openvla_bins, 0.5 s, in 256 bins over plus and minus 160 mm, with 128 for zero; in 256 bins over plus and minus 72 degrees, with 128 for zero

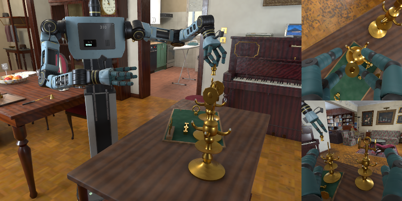R -78 -104 899, 100 -4 -7, -6 32 -95, 112, tips 19 -66 131, 19 66 131, -19 66 131, -19 -66 131. L 325 -186 1067, 21 97 -15, -91 14 -40, 32, tips 19 24 131, 19 -24 131, -19 -13 131, -19 15 131. Base. Camera 570, 0 -95 -32

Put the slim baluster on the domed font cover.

128 128 128 128 128 128 255 128 128 128 128 128 128 128 128 128 128 128 128 122 137 112 128 134 130 74 128 128 128 128 128 128 128 128 128 128 128 128 128 128 128
